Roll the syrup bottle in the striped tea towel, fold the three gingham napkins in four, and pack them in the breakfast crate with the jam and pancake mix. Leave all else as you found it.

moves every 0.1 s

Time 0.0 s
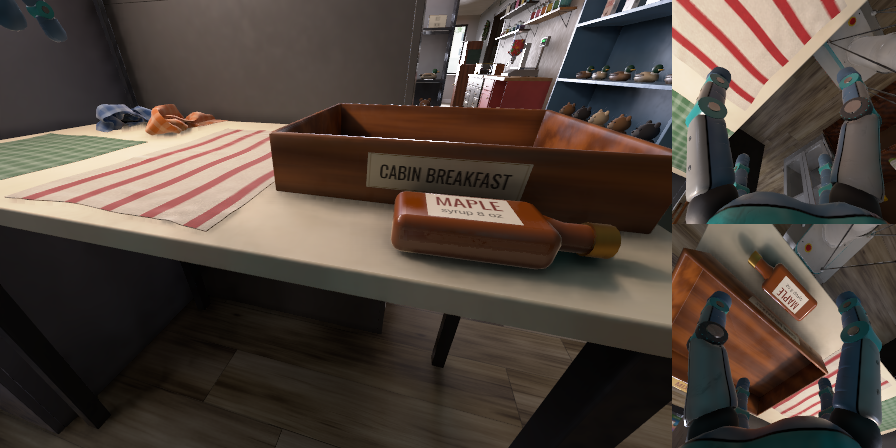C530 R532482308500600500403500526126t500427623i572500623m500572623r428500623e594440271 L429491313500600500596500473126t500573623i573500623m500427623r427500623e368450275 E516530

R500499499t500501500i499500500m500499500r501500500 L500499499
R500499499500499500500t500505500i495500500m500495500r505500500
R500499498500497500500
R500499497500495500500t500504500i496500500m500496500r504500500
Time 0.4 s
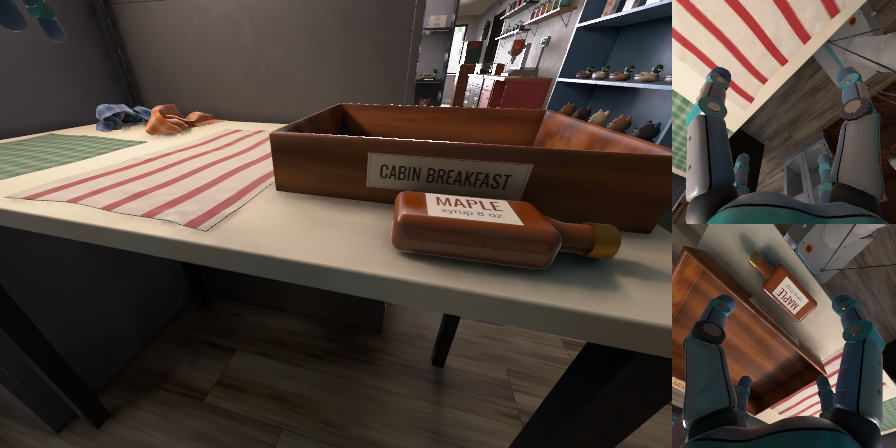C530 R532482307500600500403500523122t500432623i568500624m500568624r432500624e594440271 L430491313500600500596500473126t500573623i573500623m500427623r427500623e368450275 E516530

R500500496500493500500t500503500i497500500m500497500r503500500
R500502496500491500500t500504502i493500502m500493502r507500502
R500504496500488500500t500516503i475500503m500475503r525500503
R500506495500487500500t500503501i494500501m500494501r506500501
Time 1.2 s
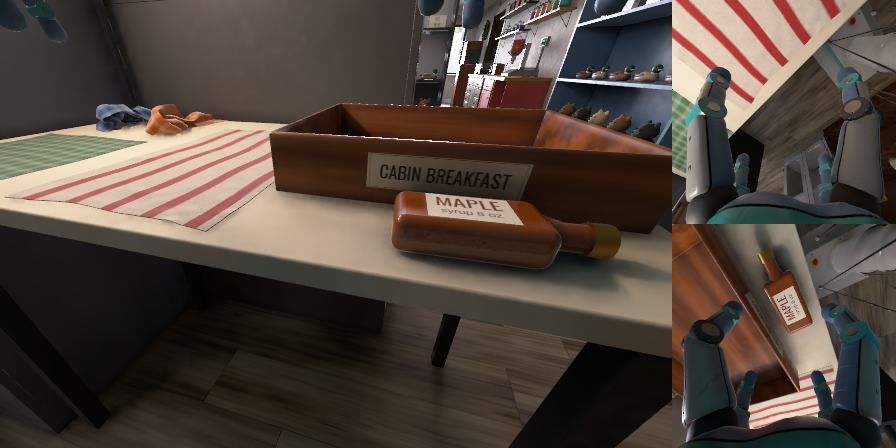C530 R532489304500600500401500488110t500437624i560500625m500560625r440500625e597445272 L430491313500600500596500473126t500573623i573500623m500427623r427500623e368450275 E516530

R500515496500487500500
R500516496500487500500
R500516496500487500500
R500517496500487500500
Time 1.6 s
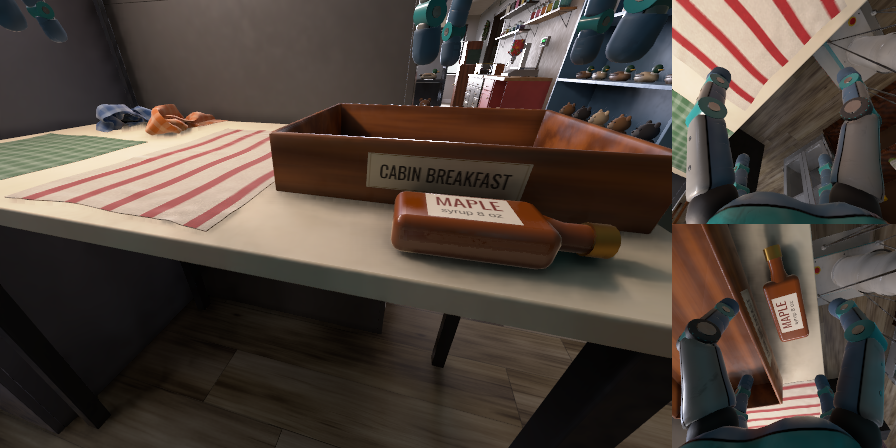C530 R533496303500600500405500469116t500435623i565500623m500565623r435500623e598450273 L430491313500600500596500473126t500573623i573500623m500427623r427500623e368450275 E516530

R500518496500487500500e503510501
R500520496500488500500e503510501
R500520497500489500500e503511501
R500520497500491500500
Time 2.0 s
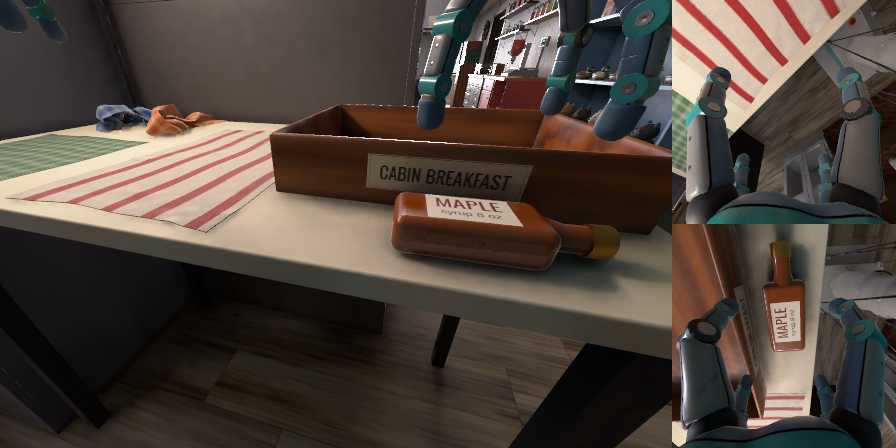C530 R533506302500600500412500453116t500435623i565500623m500565623r435500623e600455273 L430492313500600500596500473126t500573623i573500623m500427623r427500623e368450275 E516530

R500520498500494500500
R500517498500496500500
R500512499500497500500
R500507499
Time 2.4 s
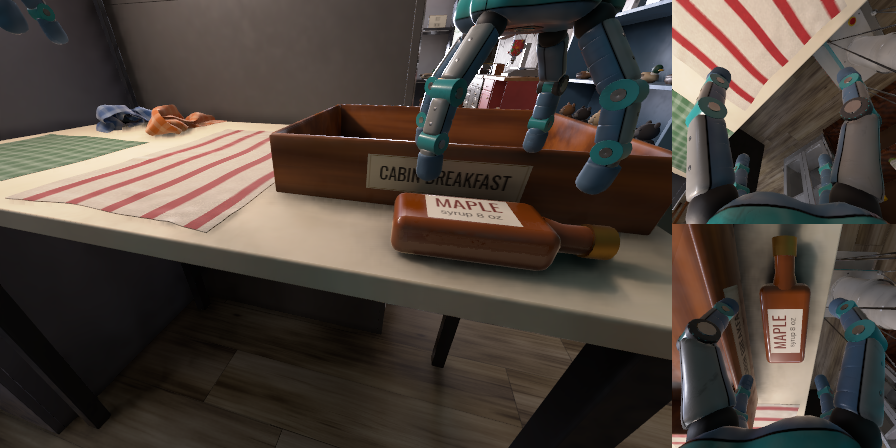C530 R533513301500600500415500448116t500435623i565500623m500565623r435500623e600460274 L430492313500600500596500473126t500573623i573500623m500427623r427500623e368450275 E516530

R500502499
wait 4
R500498499
R500497499
hold
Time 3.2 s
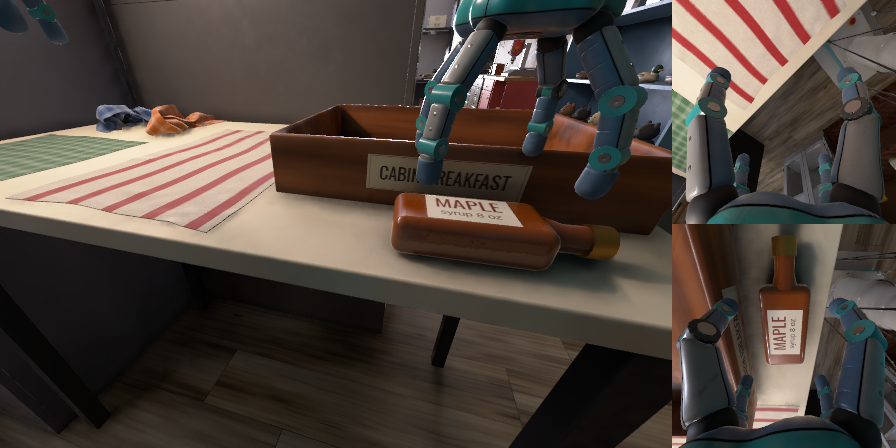C530 R533513301500600500415500448116t500435623i565500623m500565623r435500623e600460274 L430492313500600500596500473126t500573623i573500623m500427623r427500623e368450275 E516530

hold
R500499499
R500503499
R500507499
R500512499
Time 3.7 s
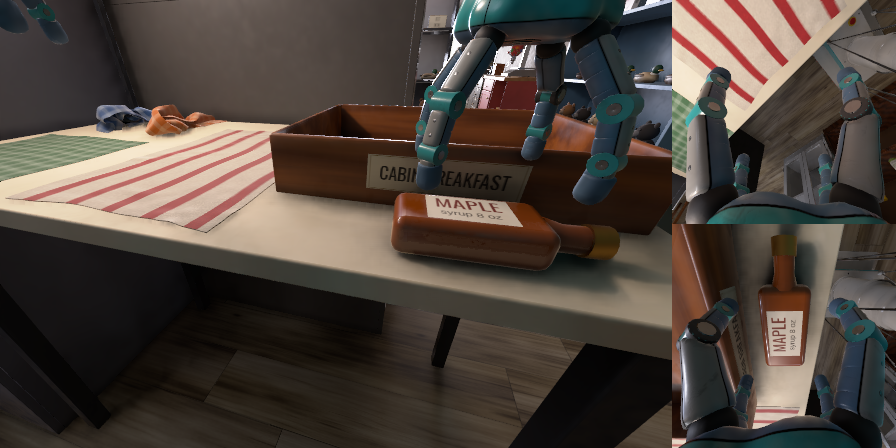C530 R533514301500600500415500448116t500435623i565500623m500565623r435500623e600461274 L430492313500600500596500473126t500573623i573500623m500427623r427500623e368450275 E516530

R499516499
R499518499
R500517499
R500517498
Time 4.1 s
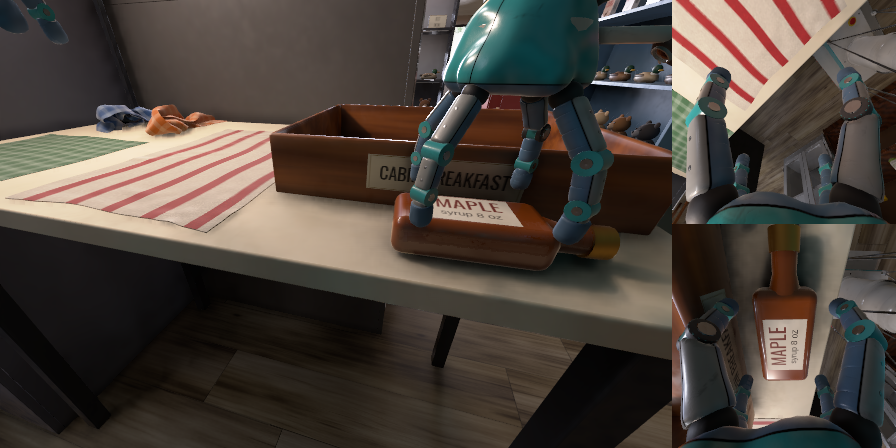C530 R533522301500600500415500448116t500435623i565500623m500565623r435500623e600466274 L430492313500600500596500473126t500573623i573500623m500427623r427500623e368450275 E516530

R500517499
R500514499
R500510499
R500504499
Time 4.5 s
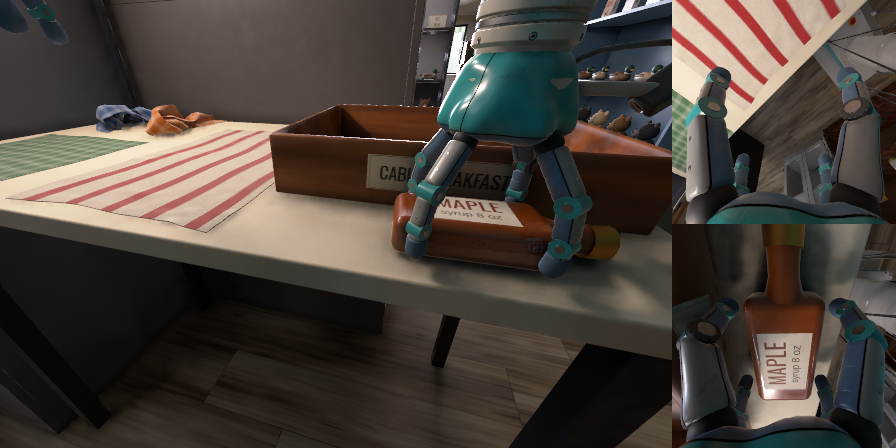C530 R533529301500600500415500448116t500435623i565500623m500565623r435500623e600469274 L430492313500600500596500473126t500573623i573500623m500427623r427500623e368450275 E516530

hold
hold
Rt500507500i495500500m500495500r505500500
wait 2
Ri495500500m500495500r505500500
Ri495500500m500495500r505500500
Rt500501500i495500500m500495500r505500500
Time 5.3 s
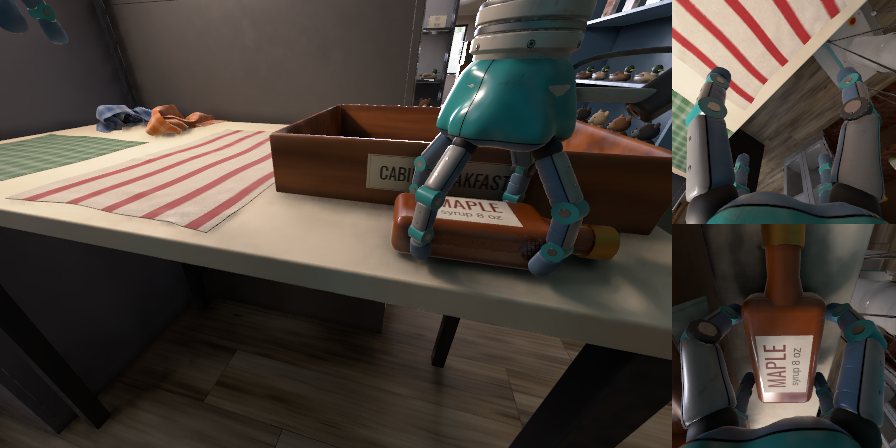C530 R533529301500600500415500448102t500442623i557500623m500557623r443500623e600470274 L430492313500600500596500473126t500573623i573500623m500427623r427500623e368450275 E516530

Rt500502500i495500500m500495500r505500500
Rt500503500i495500500m500495500r505500500
Rt500503500i495500500m500501500r505500500
Rt500504500i501500500m500501500r501500500
Rt500499500i499500500m500498500r501500500
Rt500509501i484500500m500482500r515500500
Rt500518500i469500497m500468497r529500497
Rt500526497i461500492m500461493r538500492
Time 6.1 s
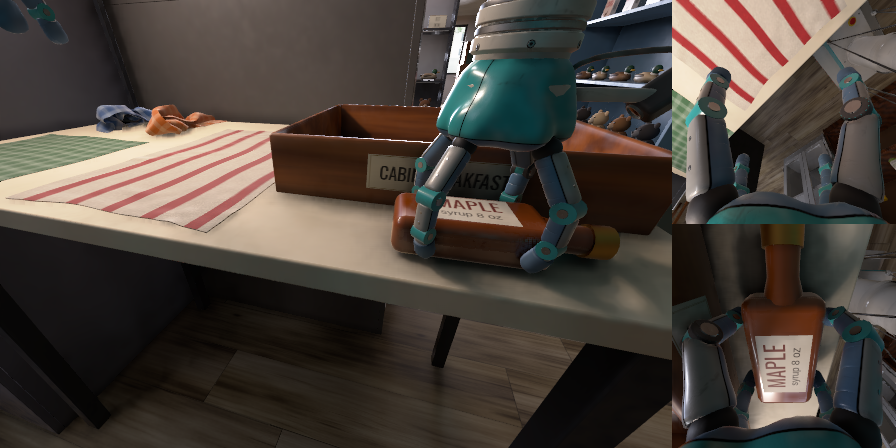C530 R533529301500600500415500448093t500447624i552500623m500553623r448500623e600470274 L430492313500600500596500473126t500573623i573500623m500427623r427500623e368450275 E516530

Ri463500492r537500492
hold
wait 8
R499497500 L500497499
R499493500e500497500 L500493499e500498501
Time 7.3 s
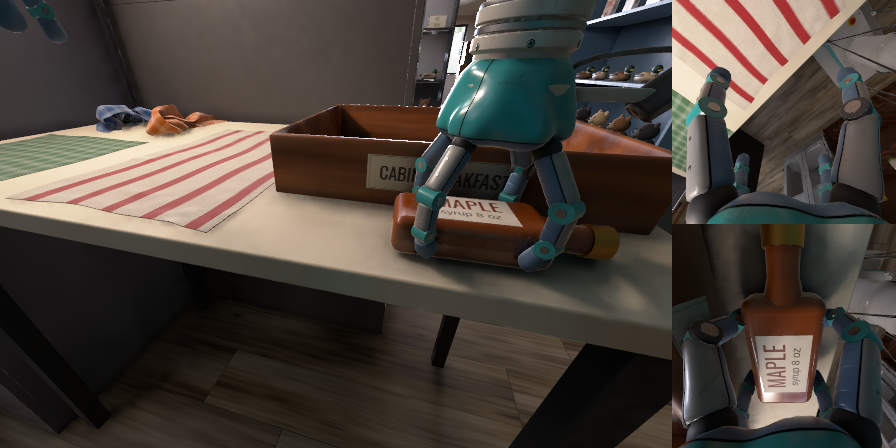C530 R533529301500600499415500448091t500448623i551500623m500552623r449500623e600470274 L430491313500600500596500473126t500573623i573500623m500427623r427500623e368450275 E516530

R500486499e500494499 L500487499e500494502
R500479499501499500500e500489498 L499481499e500489502
R499473499e500485498 L499476499e500486502
R499472499e499484498 L500475499e501486503
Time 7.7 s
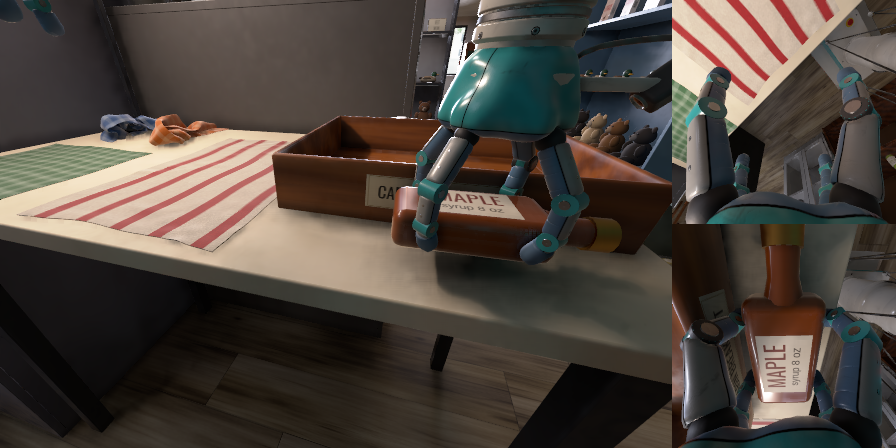C530 R533527301500600500415500447091t500448623i551500623m500552623r449500623e600472274 L429490313500600500596500473126t500573623i573500623m500427623r427500623e368453276 E516530

R500475499e499485498 L500477499e500486503
R500477499e499483498 L500478499e500484502
R500476499e499481498 L499478499e500482501
R499475499e499481499 L499476499e500481501
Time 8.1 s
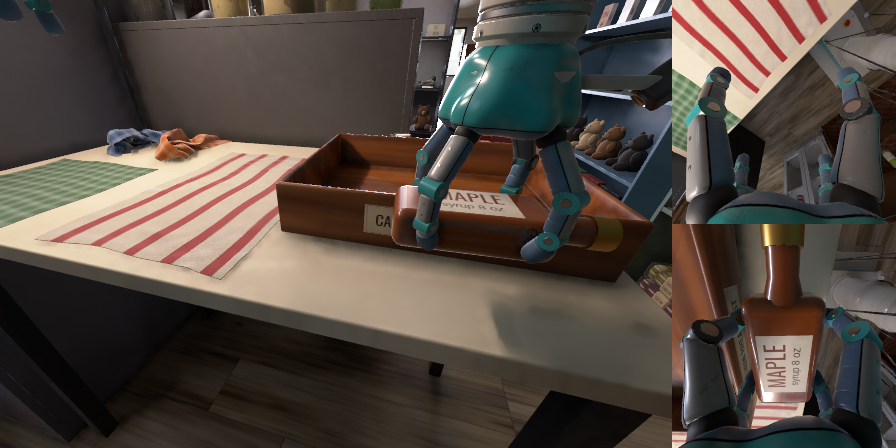C530 R533527301500600500415500447091t500448623i551500623m500552623r449500623e600475273 L429490313500600500596500473126t500573623i573500623m500427623r427500623e369456277 E516530

R500477499e499482499 L500478499e500482501
R500477499e499482499 L500478499e500483501
R500478499e499483499 L500479499e500483501
R499477499e499483499 L500479499e500483501
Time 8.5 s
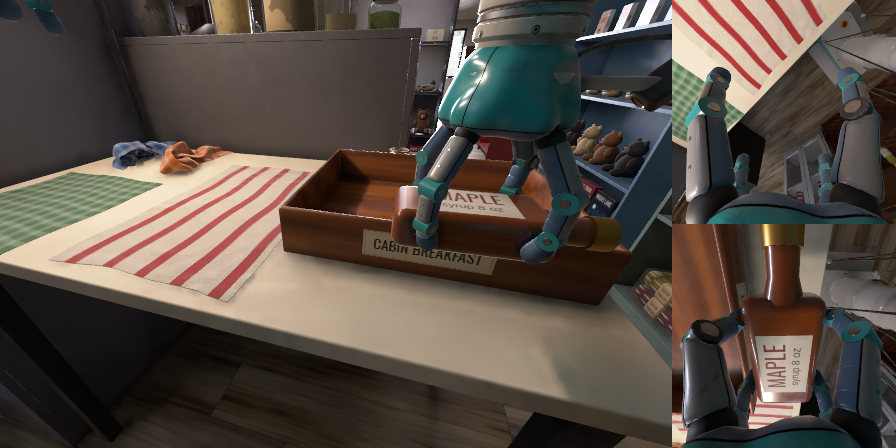C530 R533527301500600500415500447091t500448623i551500623m500552623r449500623e600476272 L430490313500600500596500473126t500573623i573500623m500427623r427500623e369457278 E516530

R500477499e499483499 L500479499e500483501
R500477499e499482499 L500479499e500483501
R500477499e499482499 L500478499e500482501
R499476499e499482499 L499477499e500482501
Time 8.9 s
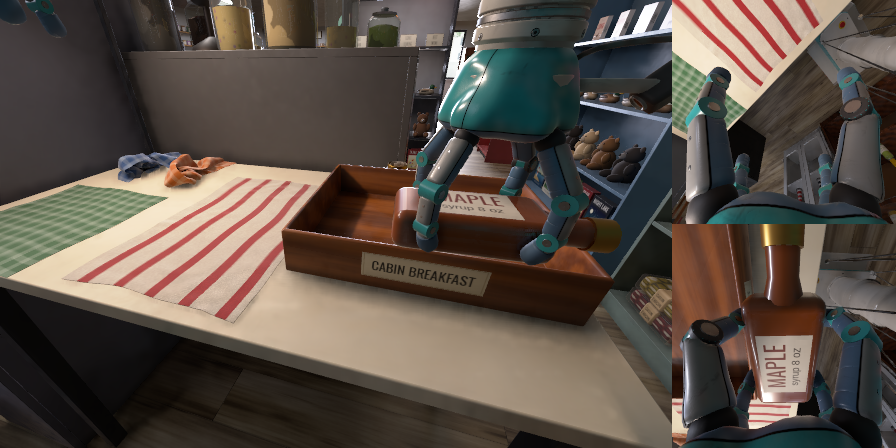C530 R533528301500600500415500447091t500448623i551500623m500552623r449500623e600478272 L430490313500600500596500473126t500573623i573500623m500427623r427500623e369458278 E516530

R499475499e499481499 L499477499e500482501
R500477499e499482499 L500478499e500482501
R500480499e499485499 L500481499e500483501
R500486499e499490499 L500487499e500487500
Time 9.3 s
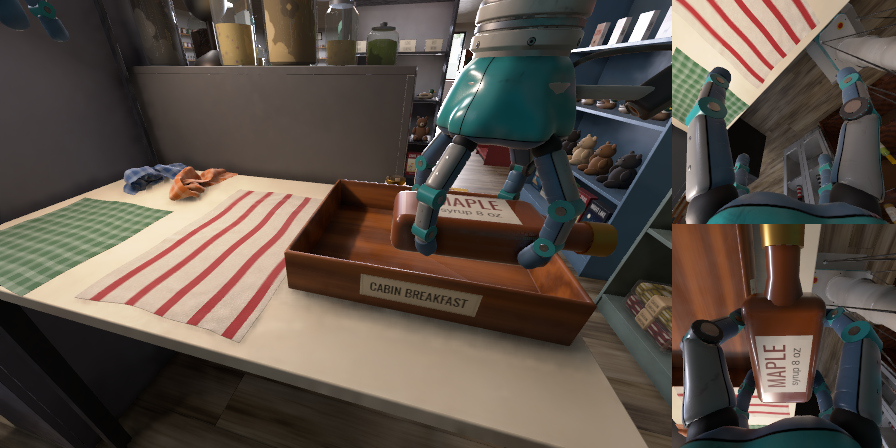C530 R533529301500600500415500447091t500448623i551500623m500552623r449500623e599480272 L430492313500600500596500473126t500573623i573500623m500427623r427500623e369460279 E516530

R500491499e499497499 L500493498e500494500
Re499501500 Le500500501
hold
hold
hold
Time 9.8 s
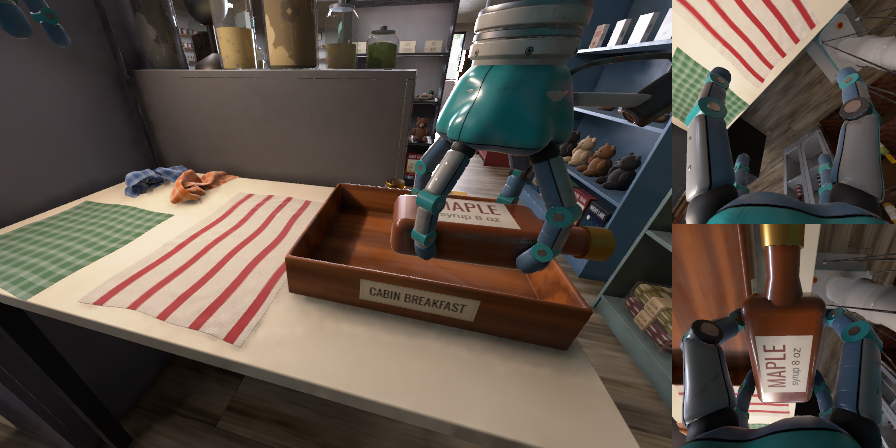C530 R533530301500600500415500447091t500448623i551500623m500552623r449500623e599481271 L430492313500600500596500473126t500573623i573500623m500427623r427500623e369460279 E516530

E512501
E538504
Rm499463493 E572508
Rm499463493 E601511
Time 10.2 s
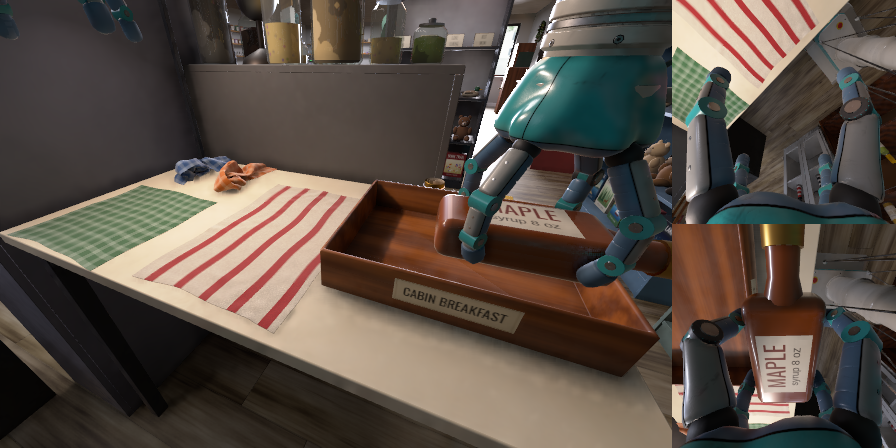C532 R546529295500600500407500463091t500448623i551500623m500552623r449500623e606481254 L446492325500600500590500456126t500573623i573500623m500427623r427500623e381460303 E526531

Rm499463493 E616512
Rm499463493 E611512
Rm499463493 E587509
Rm499464493
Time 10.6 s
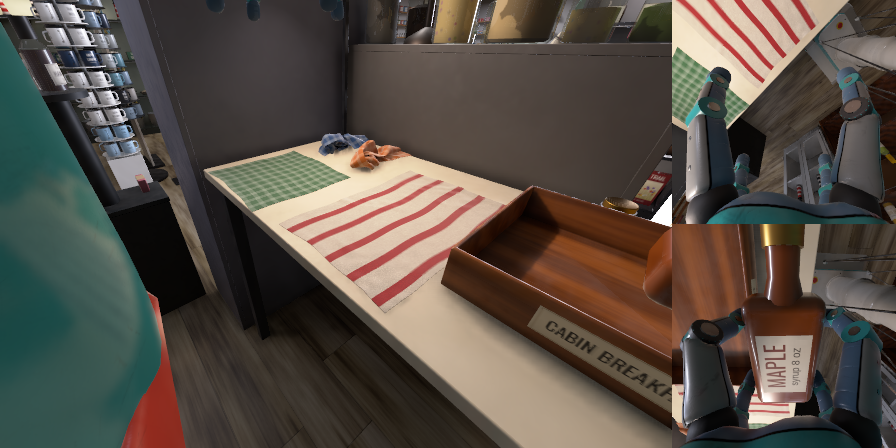C534 R571528271500600500400500507091t500448623i551500623m500552623r449500623e607480208 L494491341500600500562500422126t500573623i573500623m500427623r427500623e425459349 E551534

Ri464499493m498464493
Ri464499493m498463493
Ri464499493m498463493
Ri464499493m498463493
Ri464499493m498464493
Ri464499493m498464493r536499493
Ri464499493m498464493r536499493 L500499499t500494500i494500500m500506500r506500500
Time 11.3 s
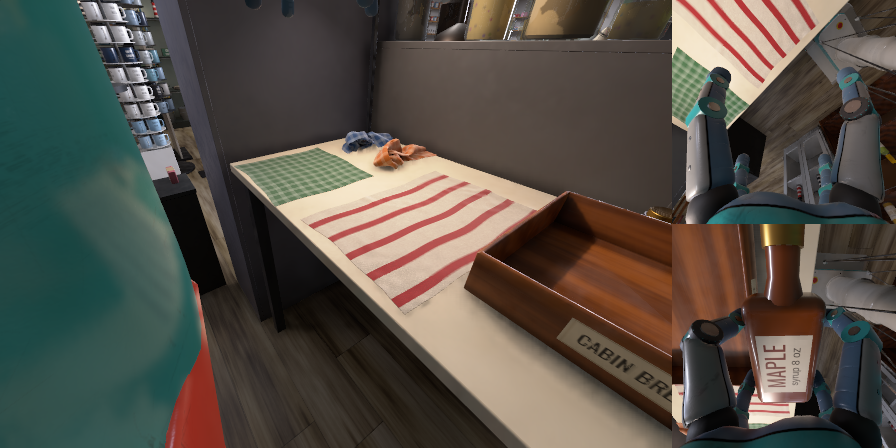C535 R573528267500600500401500512091t500448623i551500623m500552623r449500623e606479203 L500491341500600500558500419126t500573623i573500623m500427623r427500623e431459352 E554534

Ri464499493m498463493r536499493 L503500498t500488500i488500500m500512500r512500500
Ri464499493m498464493r536499493 L508502497500498500500t500488500i488500500m500512500r512500500e508501503
Ri464499493m498464493r536499493 L514504495500497500500t500490500i489500500m500511500r511500500e515499504
Ri464499493m498464493r536499493 L519506492500497500500t500494500i489500500m500511500r511500500e520499505
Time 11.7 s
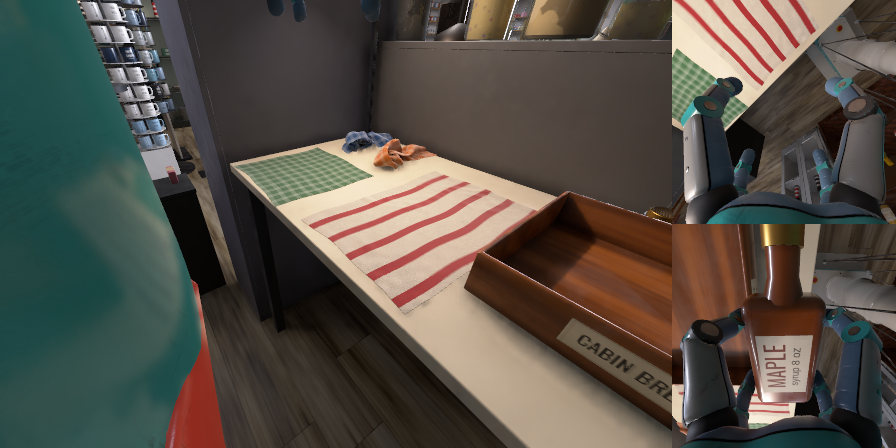C535 R573528267500600500401500512091t500448623i551500623m500552623r449500623e606479202 L503492340500600500560500420106t500560623i560500623m500440623r440500623e435459354 E554534

Ri464499493m498464493r536499493 L523508490500496500500t500495500i489500500m500511500r511500500e526503506
Ri464499493m498464493r536499493 L526509489500495499500t500495500i489500500m500511500r511500500e529502505
R499497500i464499493m498464493r536499493 L527511488500495499500t500494500i489500500m500511500r511500500e528504505
Ri464499493m498464493r536499493 L527511486500495500500t500493500i489500500m500511500r511500500e532506504
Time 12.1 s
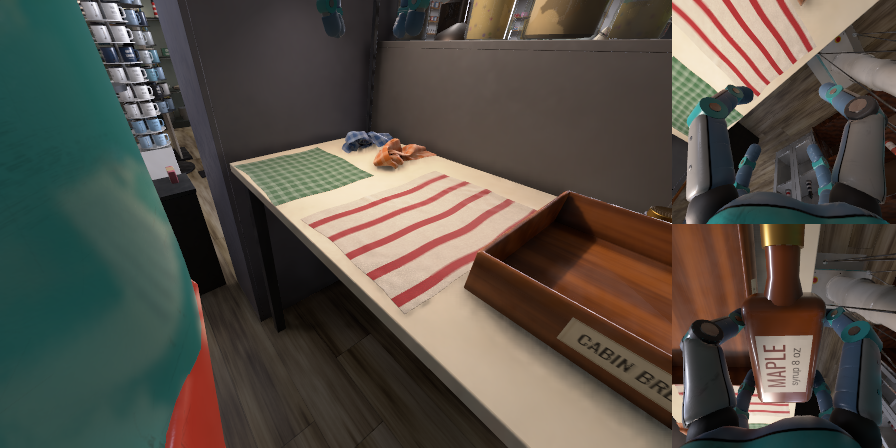C535 R573528267500600500401500512091t500448623i551500623m500552623r449500623e606479203 L514497336500600500565500424087t500553624i547500623m500453623r453500623e447460356 E554534

Ri464499493m498464493r536499493 L526512486501495500500t500492500i488500500m500512500r512500500
Ri464499493m498464493r536499493 L526512486501495499500t500491500i488500500m500512500r512500500
Ri464499493m498464493r536499493 L525512485500494499500t500491500i488500500m500512500r512500500
Ri464499493m498464493r536499493 L523513484500494500500t500490500i494500500m500506500r506500500
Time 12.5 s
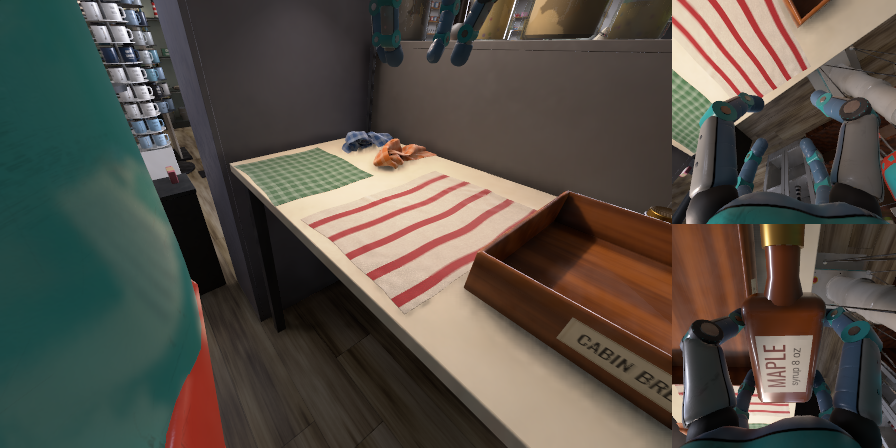C535 R573528267500600500401500512091t500448623i551500623m500552623r449500623e606479203 L526502329500600500571500429064t500543624i534500624m500466624r466500624e460464357 E554534

Ri464499493m498464493r536499493 L523513483500495500500t500488500i494500500m500506500r506500500
Ri464499493m498464493r536499493 L523514483500495499500i498500499m500502499r502500499
Ri464499493m498464493r536499493 L523514483500494499500t500489497i482500494m500518494r518500494
Ri464499493m498464493r536499493 L522514483500494500500t500495500i499500500m500501500r501500500
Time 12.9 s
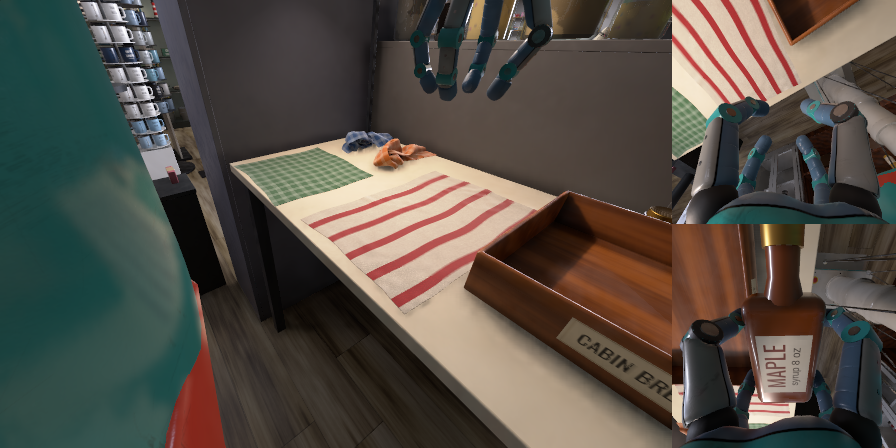C535 R573528267500600500401500512091t500448623i551500623m500552623r449500623e606479203 L536509322500600500577500436045t500531623i527500622m500473622r473500622e473469355 E554534

Ri464499493m498464493r536499493 L521515482500495500500t500490497i487500496m500513496r513500496
Ri464499493m498464493r536499493 L520515482500495499500t500501501i507500502m500493502r493500502
Ri464499493m498464493r536499493 L517513484500496499500
Ri464499492m498464492r536499492 L513510487500496500500
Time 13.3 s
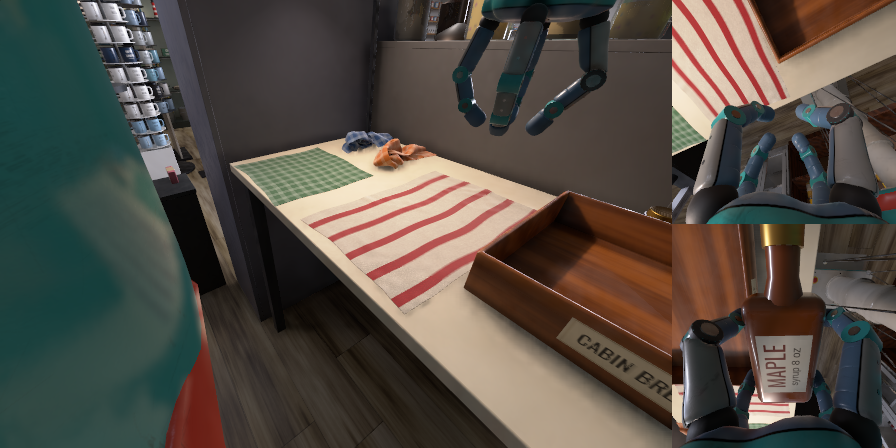C535 R573528267500600500401500512091t500448623i551500623m500552623r449500623e606479203 L545516315500600500581500441038t500527623i524500622m500476622r476500622e483473352 E554534

Ri464499492m498464492r536499492 L509507490500497500500
Ri464499493m498464493r536499493 L506504493
Ri464499492m498464493r537499492
Ri464499492m497464493r537499492
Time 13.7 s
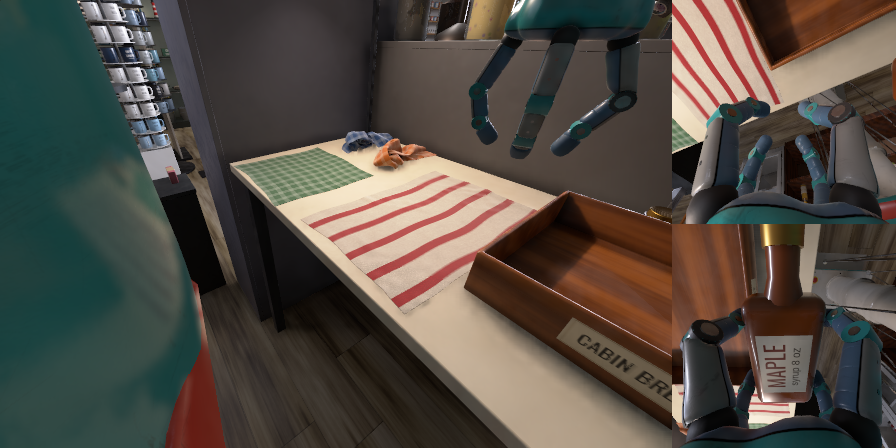C535 R573528267500600500401500512091t500448623i551500623m500552623r449500623e606479203 L548518312500600500582500443044t500529623i528500623m500472623r472500623e487475350 E554534

Ri464499492m497464493r537499492
Ri464499492m497464493r536499492
Ri464499492m497464493r536499492
Ri464499492m497464493r536499492
Ri464499492m497464493r537499492 L498498499
Ri464499492m497464493r537499492
Ri464499492m497464493r537499492 L498498499
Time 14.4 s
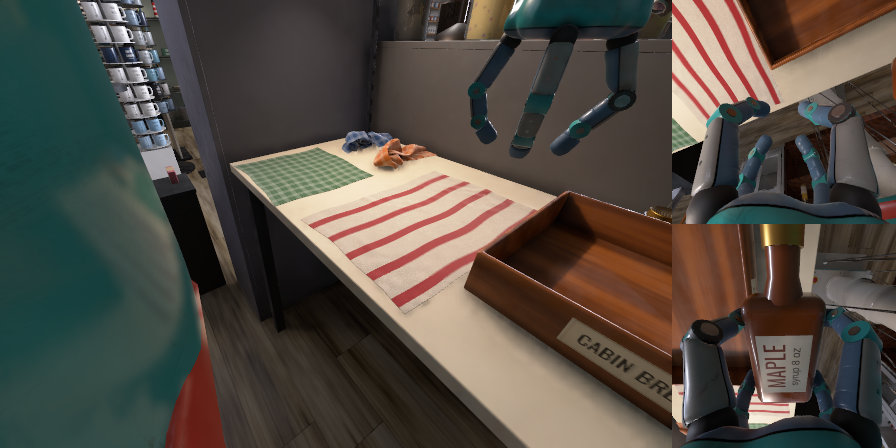C535 R573528267500600500401500512091t500448623i551500623m500552623r449500623e606479203 L548518312500600500582500443044t500529623i528500623m500472623r472500623e487475350 E554534

Ri464499492m497464493r536499492
Ri464499492m497464493r536499492
Ri464499492m497464493r537499492
Ri464499492m497464493r537499492 B500500502
Ri464499492m497464493r537499492 B500500508
Ri464499492m497464493r537499492 B500500516
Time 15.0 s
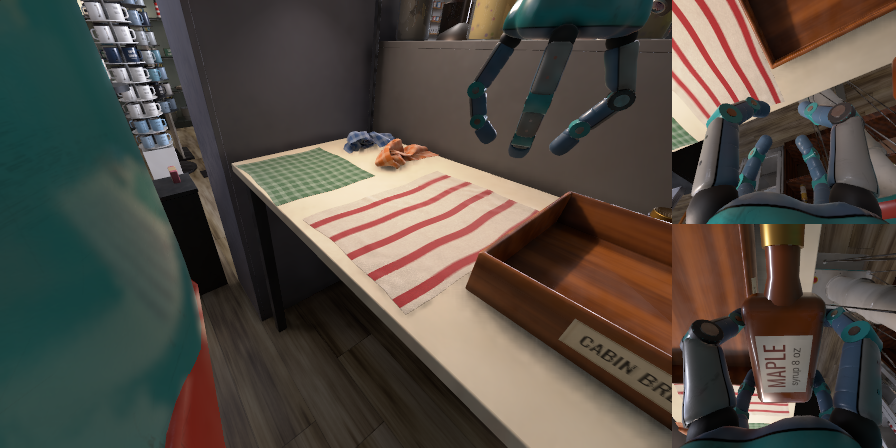C535 R573528267500600500401500512091t500448623i551500623m500552623r449500623e605479202 L548518312500600500582500443044t500529623i528500623m500472623r472500623e487475350 E554534

Ri464499492m497464493r537499492 B500500524
Ri464499492m497464493r537499492 B500501531
Ri464498492m497464493r537499492 L498498500 B500502537
Ri464498492m497464493r537498492 L499498500500499500500 B500504543
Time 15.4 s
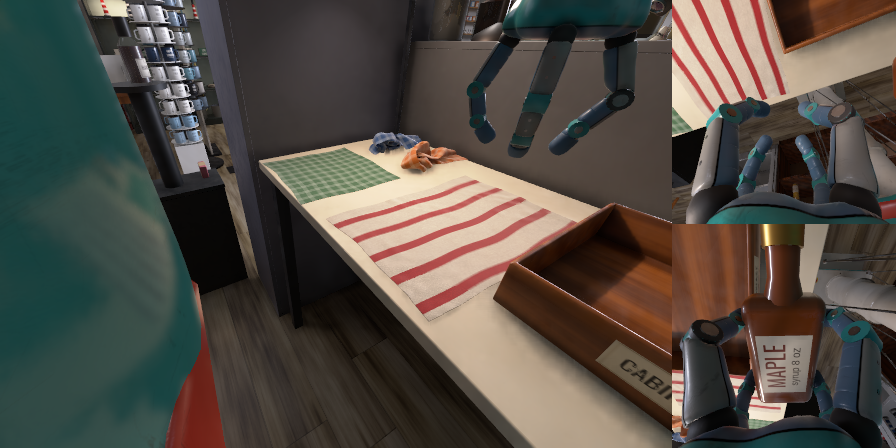C534 R573528267500600500401500512091t500448623i551500623m500552623r449500623e606479201 L548518313500600500583500443044t500529623i528500623m500472623r472500623e489475351 E554534

R499498501i464498492m497464493r537498492 L499499500 B500505549
Ri464498492m497464493r537498492 B500507555
Ri464498492m497464493r537498492 L499499500 B500509559
Ri464498492m497464493r537498492 B500511564
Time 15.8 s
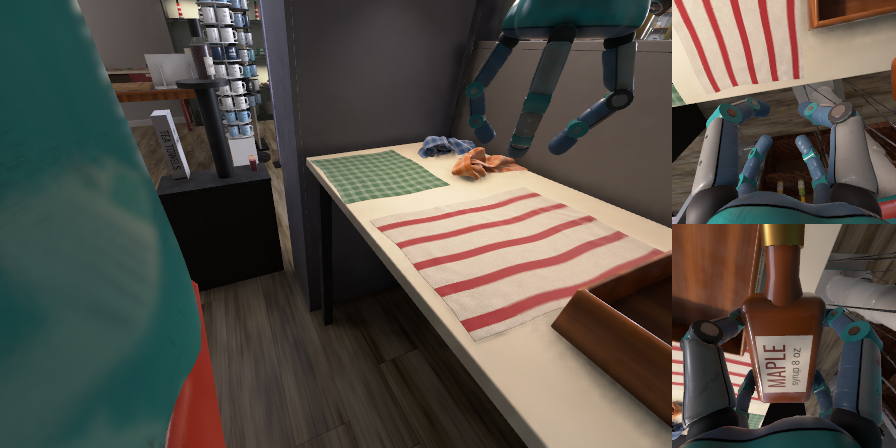C534 R573528268500600500401500512091t500448623i551500623m500552623r449500623e605480200 L548518313500600500583500444044t500529623i528500623m500472623r472500623e489475351 E554534

Ri464498492m497464493r537498492 B501513567
R499497500i464498493m497464493r537498493 L499499500 B501515573
Ri464498492m497464493r537498492 B502518574
Ri464498492m497464493r537498492 B502521578
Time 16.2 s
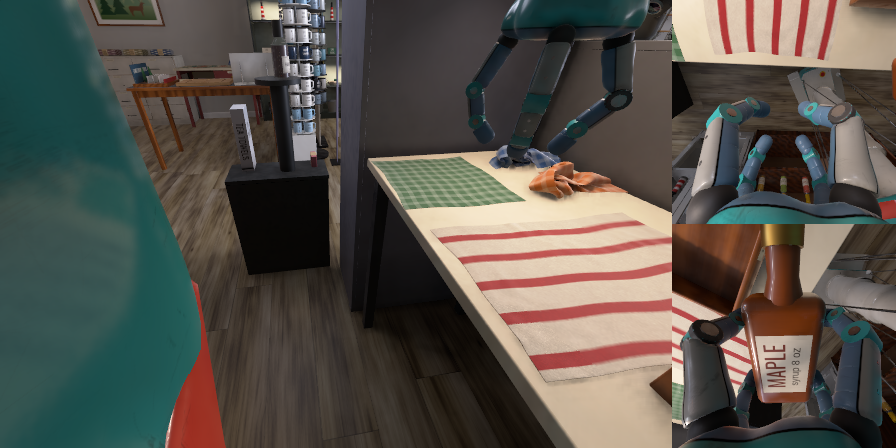C534 R573528268500600500401500512091t500448623i551500623m500552623r449500623e605480199 L548518313500600500583500444044t500529623i528500623m500472623r472500623e491475351 E554534

R499497500i464498492m497464493r536498492 L499498500 B504523580
Ri464498493m497464493r536498493 B505526577
Ri464498493m497464493r536498493 B505529575
Ri464498493m497464493r537498493 B505532567
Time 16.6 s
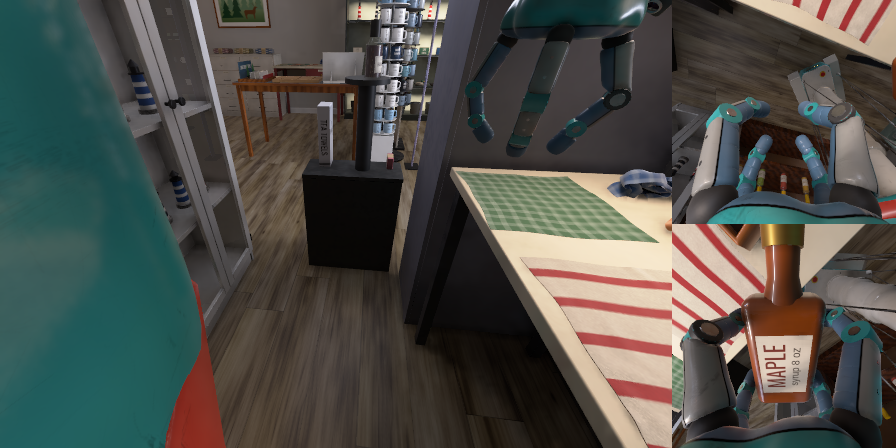C535 R572528268500600500401500512091t500448623i551500623m500552623r449500623e605479199 L548518313500600500583500444044t500529623i528500623m500472623r472500623e490475351 E554534

Ri464498492m497464493r537498492 B504536562
Ri464498492m496464493r537498492 B503539560
Ri464498492m496464493r536498492 B503541561
Ri464498493m496464493r537498493 B503544558
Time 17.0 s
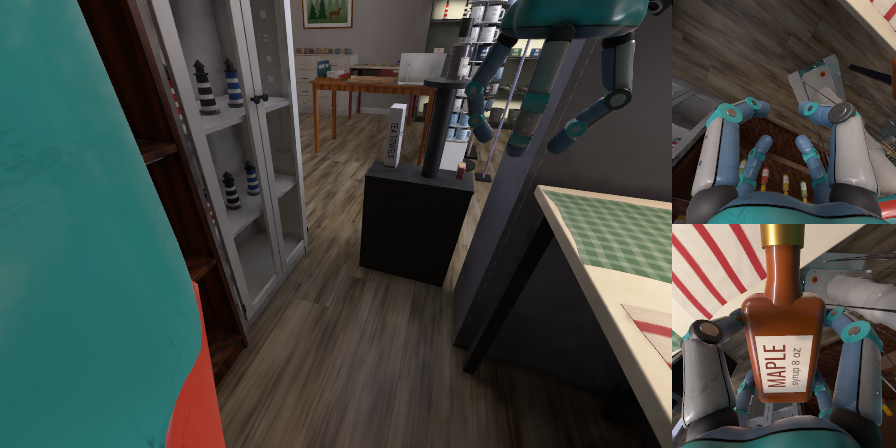C534 R572528268500600500401500512091t500448623i551500623m500552623r449500623e605480200 L548518313500600500583500444044t500529623i528500623m500472623r472500623e490475351 E554534

Ri464498493m496464493r537498493 B502547554
Ri464498492m496464493r537498492 B502550550
Ri464498492m496464493r537498492 B502552544
Ri464498492m496464493r537498492 B501555539
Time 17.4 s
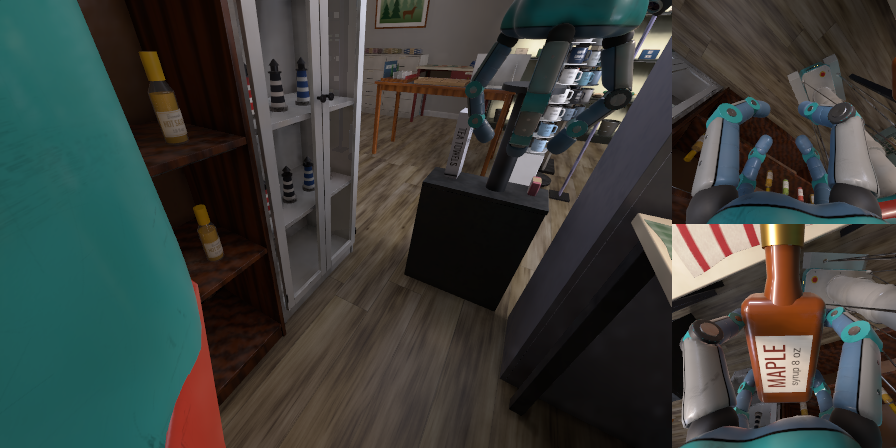C535 R572528268500600500401500512091t500448623i551500623m500552623r449500623e605479200 L548518313500600500583500444044t500529623i528500623m500472623r472500623e489475351 E554534

Ri464498492m496464493r537498492 B500557535
Ri464498492m496464493r537498492 B500559529
Ri464498492m496464493r537498492 B500561522
Ri464498492m496464493r537498492 B499563517
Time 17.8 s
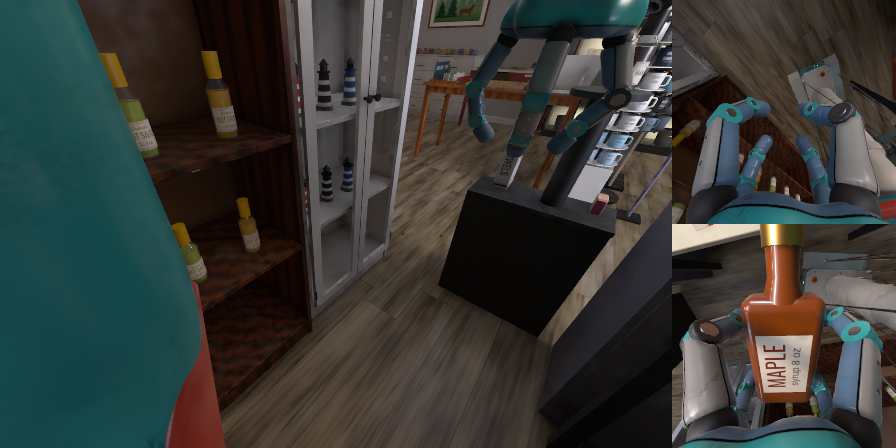C534 R572528268500600500401500512091t500448623i551500623m500552623r449500623e605479201 L548518313500600500583500444044t500529623i528500623m500472623r472500623e488475351 E554534

Ri464498492m496464493r537498492 B498565511
Ri464498492m496464493r537498492 B498566504
Ri464498493m496464493r537498492 B497567502
Ri464498493m496464493r537498492 B497568495
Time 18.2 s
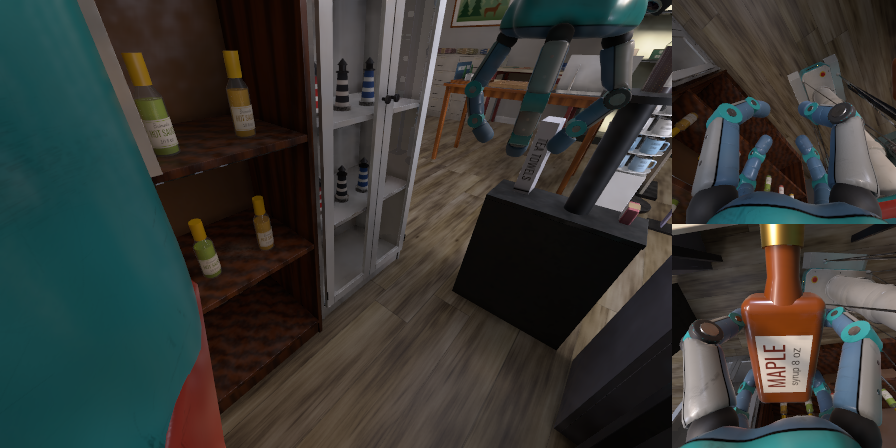C535 R572528268500600500401500512091t500448623i551500623m500552623r449500623e606479203 L548518313500600500583500444044t500529623i528500623m500472623r472500623e486475350 E554534

Ri464498492m496464493r537498492 L500499499 B498568491
Ri464498492m496464493r537498492 B503568493
Ri465498492m496464493r537498492 B513569485
R501498500i465498493m496464493r537498492 L501499501500501500500 B523568481
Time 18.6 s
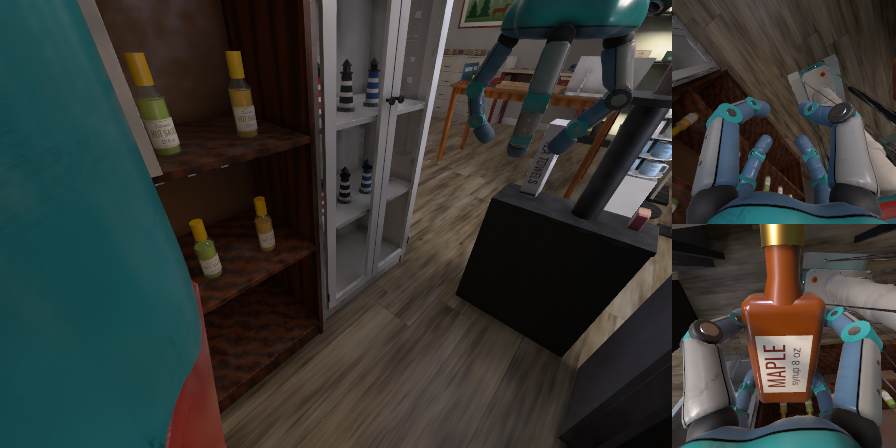C534 R572528268500600500401500512091t500448623i551500623m500552623r449500623e605479202 L548518313500600500583500444044t500529623i528500623m500472623r472500623e486475350 E554534

Ri465498493m496464493r537498492 B532568480
Ri465498493m496464493r537498492 L501499500 B540567479
Ri465498493m496464493r537498492 B548566479
Ri465498493m496464493r537498492 B555565479
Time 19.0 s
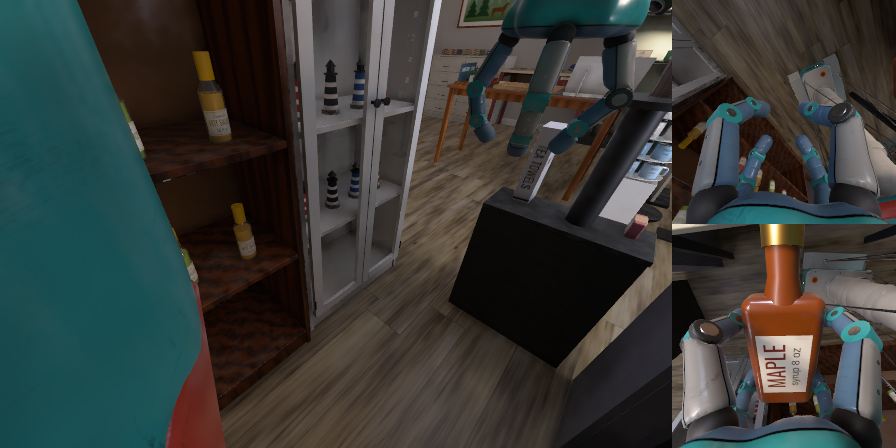C534 R573528268500600500401500512091t500448623i551500623m500552623r449500623e603479201 L548518313500600500582500443044t500529623i528500623m500472623r472500623e484475349 E554534

Ri465498493m496464493r537498492 B560564479
Ri465498493m496464493r537498492 B563563478
Ri465498493m496464493r537498492 B565562478
Ri465498493m496464493r537498492 B565561478
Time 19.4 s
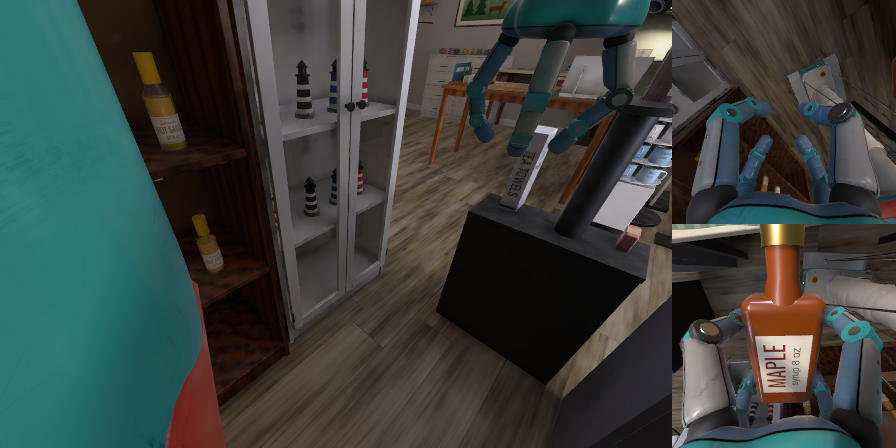C535 R572528268500600500401500512091t500448623i551500623m500552623r449500623e603479201 L548518313500600500582500443044t500529623i528500623m500472623r472500623e483475348 E554534

Ri465498493m496464493r537498492 B562560478
Ri465498493m496464493r537498492 B559559478
Ri465498493m496464493r537498492 B554558478
Ri465498493m496464493r537498492 B547557478
